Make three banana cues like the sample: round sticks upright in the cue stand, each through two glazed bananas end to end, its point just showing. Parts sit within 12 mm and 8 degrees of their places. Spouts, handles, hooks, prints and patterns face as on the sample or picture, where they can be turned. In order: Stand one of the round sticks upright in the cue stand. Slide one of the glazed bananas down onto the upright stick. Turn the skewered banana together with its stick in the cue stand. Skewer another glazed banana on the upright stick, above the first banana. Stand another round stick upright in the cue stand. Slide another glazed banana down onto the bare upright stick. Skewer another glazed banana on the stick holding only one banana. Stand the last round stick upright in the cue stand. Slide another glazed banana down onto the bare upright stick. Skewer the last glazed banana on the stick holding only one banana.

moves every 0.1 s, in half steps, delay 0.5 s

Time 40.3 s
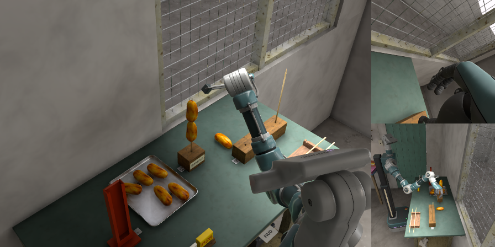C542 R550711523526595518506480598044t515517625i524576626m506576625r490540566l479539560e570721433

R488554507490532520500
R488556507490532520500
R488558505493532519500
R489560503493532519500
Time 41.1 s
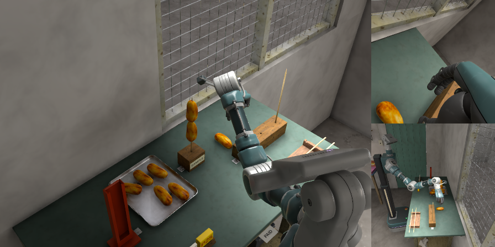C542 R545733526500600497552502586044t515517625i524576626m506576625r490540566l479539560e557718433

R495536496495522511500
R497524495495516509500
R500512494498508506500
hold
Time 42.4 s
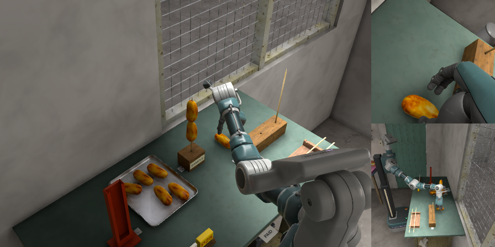C542 R540753527476597492576524560044t515517625i524576626m506576625r490540566l479539560e551714434

R496522493t500507500i500494500m500495500
R498514493m500495500
R499506496t500505500i500494500m500495500
Rt500499500i500494500m500500499
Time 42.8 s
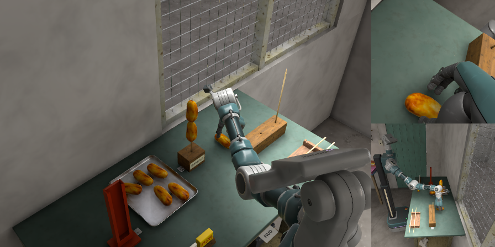C542 R539758526473596495576525560044t515517625i524576626m506576625r490540566l479539560e552717432

Rt500501500i500499500m500499500
Rt500506498i499499499m500498499r500500499l500500499
Rt501512498i499498499m500495499r500500497l500500498
Rt501514497i499495499m500495499l501500497
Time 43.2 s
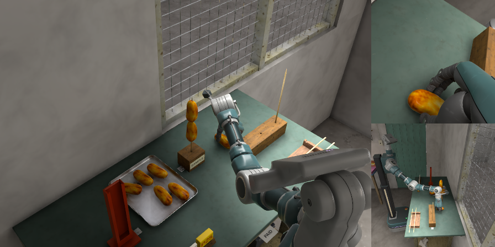C542 R538762525473596496577524560034t515522625i524571626m506572625r490540566l479539560e552720430

Rt501512498m500494499r500500497
Rr500500497l501501497
R501496496r500500497
R501490496r500500497l500500498
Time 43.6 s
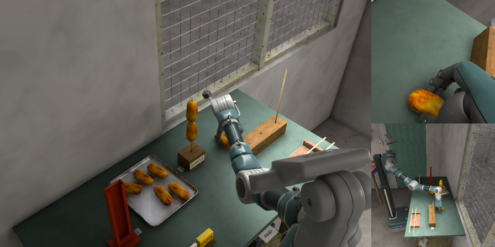C542 R538762525473596496577524560033t515522624i524569625m506571625r490540565l479539559e552720430

R501480496r500500497l500500498
R499462498501498498500t500507498i500497499m500496498l500500498
R501448496503494497500r500501498l500501498
R503438497506486493500
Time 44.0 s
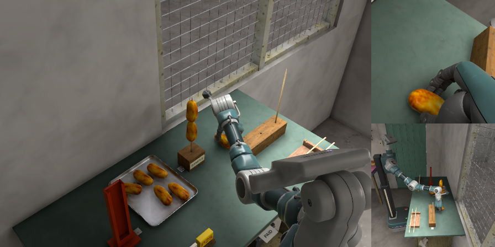C542 R538762525473596496577524560031t515524624i523569625m507571625r490540562l479539556e552720430

R505434497507480489500t500509498r500501499l500501499
R506430500508474486500t500510498i500496499r499501499l500501499
R510432501511470482500t500511498m499495499
R516434500514468481500i499495499r500501499l500501499
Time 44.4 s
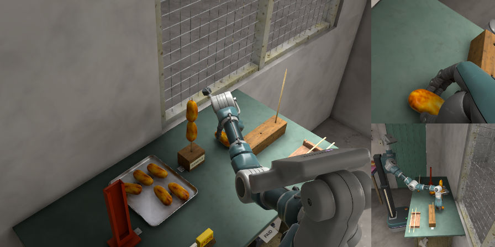C542 R538758525473596496576523560031t515523624i524569625m507571625r490540558l479540553e551719430

R522434502514468479500t501511498r500501499
R526434503514468479500
R528434504514466481500
R532434503514466481500
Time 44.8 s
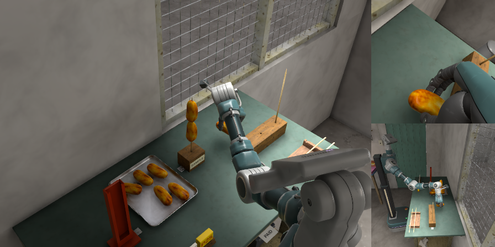C542 R539745526482598498568514572031t515523624i524569625m507571625r490542557l478541552e552719431

R534434503514466481500
R536434504514468479500
R540434507514468479500
R540436505514468479500
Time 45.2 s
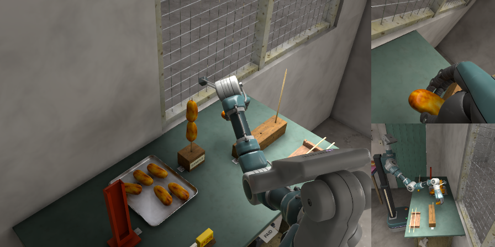C542 R544732527496600505550497586031t515524624i523569625m506571625r490543556l478542551e557721431

R540438505514468479500e558490510
R541442503516468480500
R541444503516468480500
R539448502516468480500
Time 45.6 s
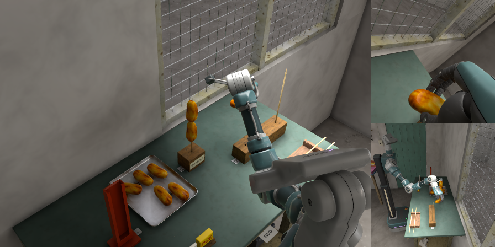C542 R552718529508598515527483595031t515524624i523569625m506571625r490543556l478542551e565721432

R538448504516468480500
R537454502516468480500
R535456501516470480500
R531462500516470480500
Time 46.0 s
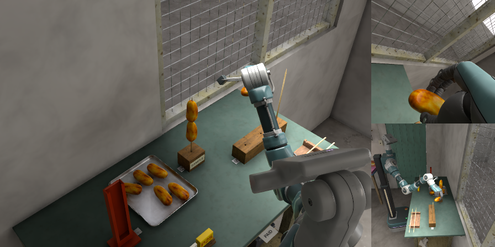C542 R561706531518594528502471596031t515524624i523569625m506571625r490543556l478542551e576719434

R529462500516470480500
R529466500518470478500
R527468499518470478500
R525474499518470480500
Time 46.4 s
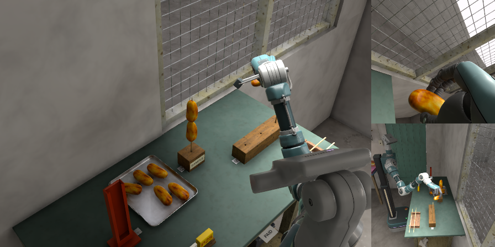C542 R568696533524587543476462589031t515524624i523569625m506571625r490543556l478542551e587718434

R523474500520470481500
R523478500520470479500
R521480498520472479500
R521482498520472479500t499511498
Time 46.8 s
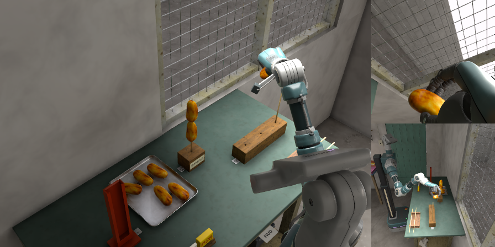C542 R574689534526577559452458577031t515524624i523569625m506571625r490543556l478542551e596717433

R521484500520472479500
R521484500520472479500
R519486499522472479500
R519488499522472479500t500507499i500498500m500496499
